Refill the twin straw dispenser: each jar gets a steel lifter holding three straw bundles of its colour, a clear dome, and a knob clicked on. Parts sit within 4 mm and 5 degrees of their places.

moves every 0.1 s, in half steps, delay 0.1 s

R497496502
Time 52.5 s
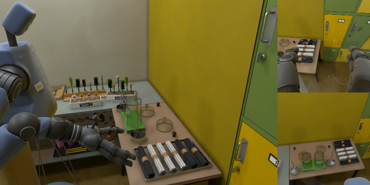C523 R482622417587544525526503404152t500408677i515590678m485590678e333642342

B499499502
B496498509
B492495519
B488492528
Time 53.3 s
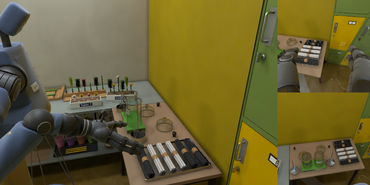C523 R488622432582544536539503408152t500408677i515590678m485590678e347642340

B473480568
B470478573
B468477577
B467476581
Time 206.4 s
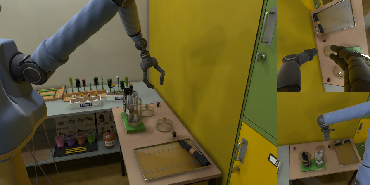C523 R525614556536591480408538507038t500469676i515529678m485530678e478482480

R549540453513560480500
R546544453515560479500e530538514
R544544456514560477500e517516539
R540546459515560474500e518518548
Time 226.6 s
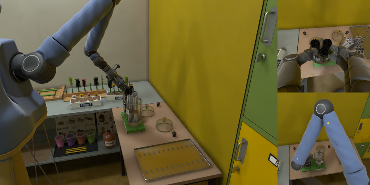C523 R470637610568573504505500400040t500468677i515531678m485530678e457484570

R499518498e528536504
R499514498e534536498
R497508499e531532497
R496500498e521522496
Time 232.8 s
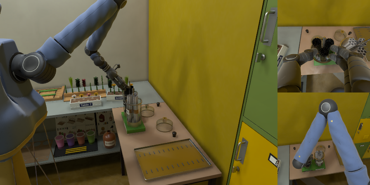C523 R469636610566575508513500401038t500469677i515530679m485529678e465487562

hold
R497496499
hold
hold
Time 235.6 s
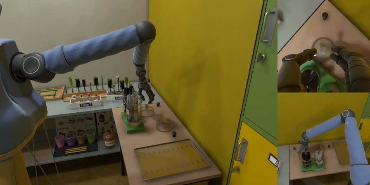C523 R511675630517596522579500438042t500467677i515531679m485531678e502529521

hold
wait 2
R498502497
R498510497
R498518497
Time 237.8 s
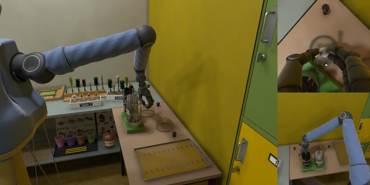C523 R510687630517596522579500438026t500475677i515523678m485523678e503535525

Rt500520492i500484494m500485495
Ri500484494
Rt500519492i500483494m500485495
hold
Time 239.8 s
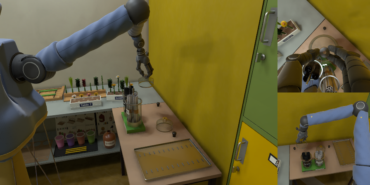C523 R507618627517596522579500439020t500478675i515521677m485520677e493504505

R435404463
R419432456499496498500e483474461
R409456453
R412486453497496499500
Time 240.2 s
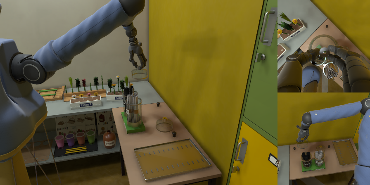C523 R493601620517596523581499441020t500478675i515521677m485520677e488494495

R420504458
R439516470
R456520478
R475514487
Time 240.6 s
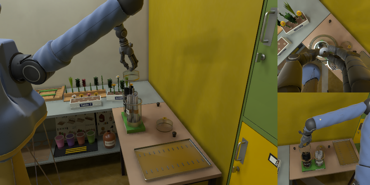C523 R479603612518596522582498442020t500478675i515521677m485520677e487493490

R489504493
hold
hold
R496504498498498501500
R496512498
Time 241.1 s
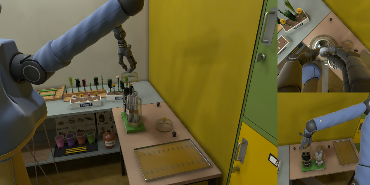C523 R477604611517596522582499442020t500478675i515521677m485520677e487493490

R497522499498500501500
R497532499
R496542498498500501500
R496548498
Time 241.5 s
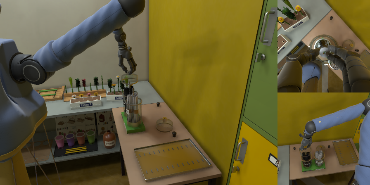C523 R477609611516596521582499443020t500478675i515521677m485520677e488495493

R496546498
R496542498
R498536497
R498530497
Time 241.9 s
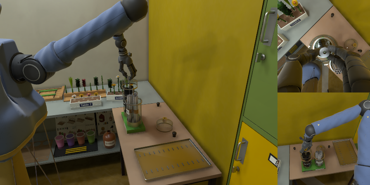C523 R477620611516597520582498443020t500478675i515521677m485520677e492500496

R496522498
R494520499
R496518498
R496516498
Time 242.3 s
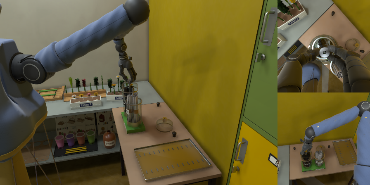C523 R477626611516597520582499443020t500478675i515521677m485520677e493504498

R497514499
R496512498
R498512497
R498510497
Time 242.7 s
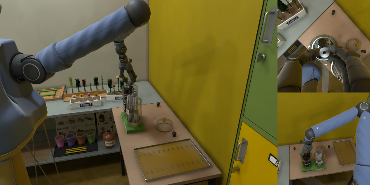C523 R477630611516597520582499443020t500478675i515521677m485520677e494506499

R497508499
R497504499
hold
hold
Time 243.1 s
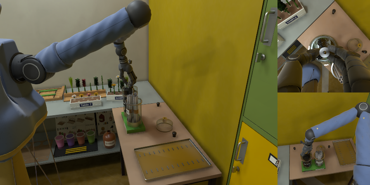C523 R477632611516597520582498443020t500478675i515521677m485520677e495507500

Rt500510497i500491497m500493498
Rt500499500i500499500m500499500
R496500498t500498500i500501500m500501500
Rt500498500i500503500m500503500
Rt500498500i500504500m500504500
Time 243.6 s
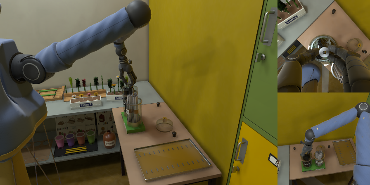C523 R477632611516597520582498443024t500475676i515522678m485521677e495507500

hold
Rm500503501
Rm500503501
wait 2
R499488498
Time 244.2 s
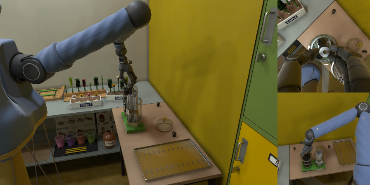C523 R477632611516597520582498443029t500473676i515526678m485525677e495507500

R499474498
R504456495500502500500t500499500i500501500m500501500
R513444490500506500500t500495500i500505500m500504500
R528442480500508500500t500494500m500505500
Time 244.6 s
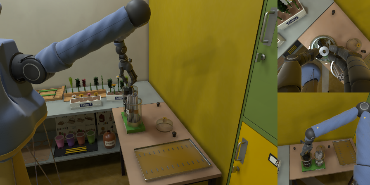C523 R478628611516597520582499443030t500473676i515526678m485526677e494505498

R544450473500508500500t500495501m500505501
R564470463500510500500
R579494456502514499500i500501500
R584526450502514499500
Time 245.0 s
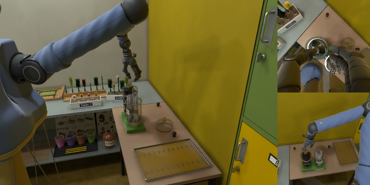C523 R487619606517597520578499438041t500467677i515530678m485531678e492502488

R586550449499514498500
R584568450499514498500
R582574454501514497500
R579580453501514497500
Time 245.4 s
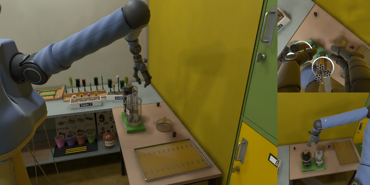C523 R505628596518597518571500430041t500467677i515531678m485531678e493507478

R576582453501514497500
R573586455501512497500
R571588458503512498500
R567592461503514498500
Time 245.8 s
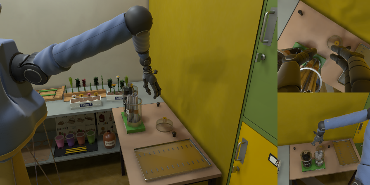C523 R522646586520597517564500424041t500467677i515531678m485531678e496513475

R565592460501514497500
R554584466501510497500
R542572474501508497500
R530556479501506497500
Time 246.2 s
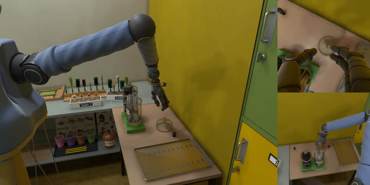C523 R536666579522596516558500418041t500467677i515531678m485531678e499521476

R519540486501504497500
R509518492
hold
R497496499
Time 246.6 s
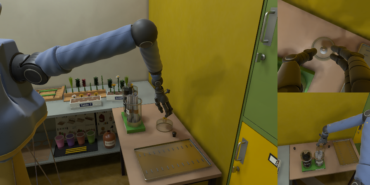C523 R541675576523596515555500416041t500467677i515531678m485531678e501525478

hold
hold
hold
R497504499
R497510499
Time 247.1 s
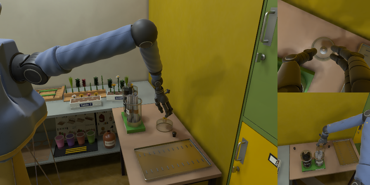C523 R541675576523596515555500416041t500467677i515531678m485531678e501525478

R497518499
R499522498
R499526498
R499526498
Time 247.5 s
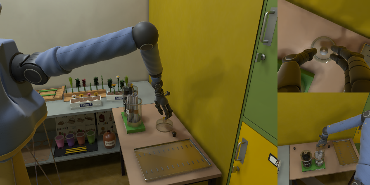C523 R541680576523596515555500416041t500467677i515531678m485531678e502528479

R497524499
R497518499
R497512499
R499508498
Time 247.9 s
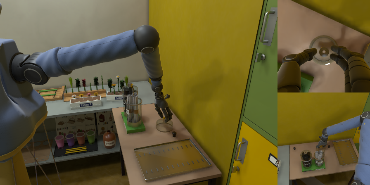C523 R541686576523596515555500417041t500467677i515531678m485531678e503532481

hold
hold
Rt500505500i500497500m500496500
Rt500513500i500489500m500488500
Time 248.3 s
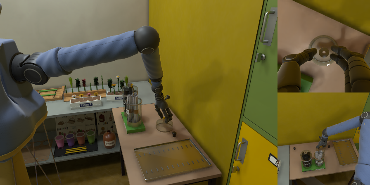C523 R541687576523596515555500417041t500467677i515531678m485531678e503532481

Ri500489500m500488500
Rt500506500i500490500m500495500
Rt500500499i500495500m500494499
Rt500507497i500498499m500496498
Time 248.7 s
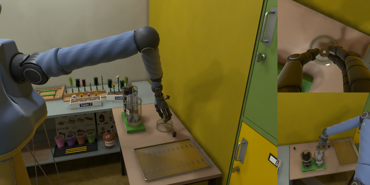C523 R541687576523596515555500417023t500476678i515521678m485523678e503532481

Rt500515495i500493497m500490497
Rt500523491i500488495m500486495
Rt500524490i500485494m500484494
Rm500483494
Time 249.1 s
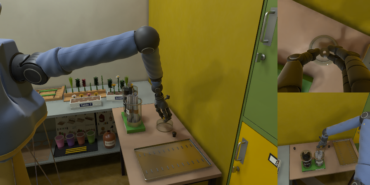C523 R541687576523596515555500417020t500478676i515520678m485521678e503532481

hold
hold
R497488499
R496474498
R494454499
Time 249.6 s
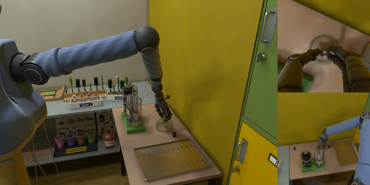C523 R541686576523596515555500416019t500479676i515520677m485521678e503532481

R494434499501498502500
R490414499501496502500e485462479
R487400498500496500500
R480388498500496500500
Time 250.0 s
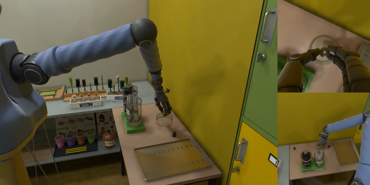C523 R540672576522596516556501417019t500479676i515520677m485521678e500524478

R476382499499496498500
R469382500500494500500
R462384500498494501500
R455386500498494501500
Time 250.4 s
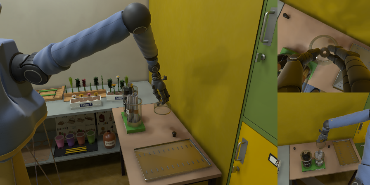C523 R535648576523596517559500420019t500479676i515520677m485521678e493510472

R449388501e467452473
R442392501500496500500
R436396500498494501500
R430400501498494501500
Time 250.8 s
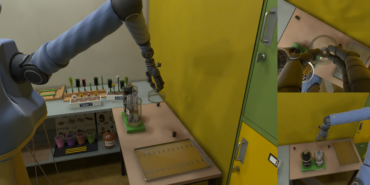C523 R524626576523596517562499422019t500479676i515520677m485521678e485497465

R421404502498494501500
R414412502500494500500
R409422502500494500500
R407444501499496503500
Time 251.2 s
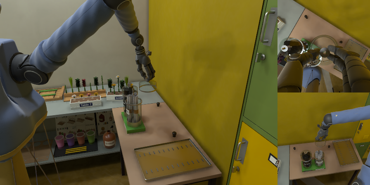C523 R508607576523596518565498424019t500479676i515520677m485521678e475486461

R408464503499496503500
R418486501499496503500
R433502502498496501500
R452514502
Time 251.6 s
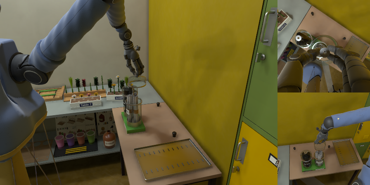C523 R490601577522596518567498426019t500479676i515520677m485521678e470481459

R467518499501498502500
R483512499
hold
hold
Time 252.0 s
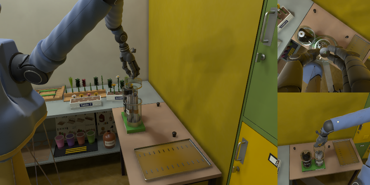C523 R485605577521596518568499427019t500479676i515520677m485521678e472482461

hold
R496504500498500501500
R497512499t500521491i500484493
R497522499
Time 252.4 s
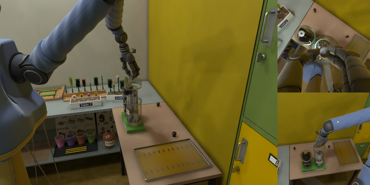C523 R484605577521596517568498427019t500479676i515520677m485521678e472482461

R497530499498500501500
R497542499
R497548499
R496548498499500498500
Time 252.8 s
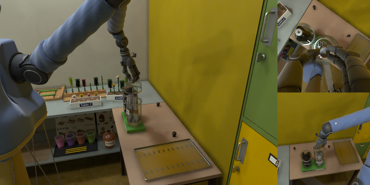C523 R485613578520597516568498427019t500479676i515520677m485521678e476485464

R496542498
R497536499
R499530498
R498524497
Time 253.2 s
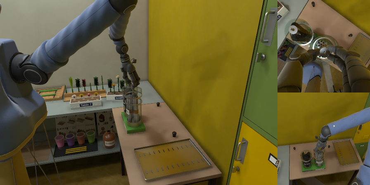C523 R485623578521597516568497427019t500479676i515520677m485521678e481490468

R498518497
R497516499
R497516499
R499516498
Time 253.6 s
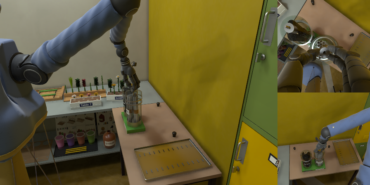C523 R485628578521597516568497427019t500479676i515520677m485521678e483493470

R499514498
R498512497
R498508497
R497506499
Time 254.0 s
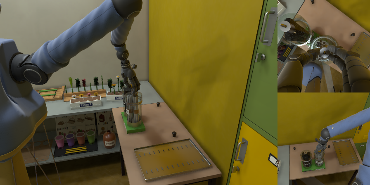C523 R485631578521597516568497427019t500479676i515520677m485521678e485495471

R497504499
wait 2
Rt500511496i500492497m500491497
Rt500499500i500499500m500499500
Rt500498500i500501500m500501500
Rt500497500i500503500m500503500
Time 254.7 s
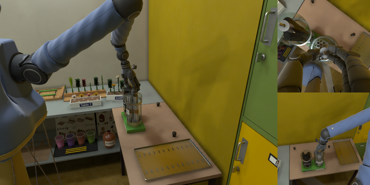C523 R485632578521597516568497427021t500478676i515521677m485521678e485496472

Rt500497500i500504500m500504500
Rt500495500i500506500m500506500
Rm500507501
Rm500506501
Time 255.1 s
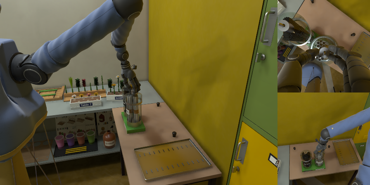C523 R485632578521597516568497427029t500474677i515525677m485525677e485496472

Ri500501501m500502501
Rm500499500
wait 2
R497488499
R499476498e489486490
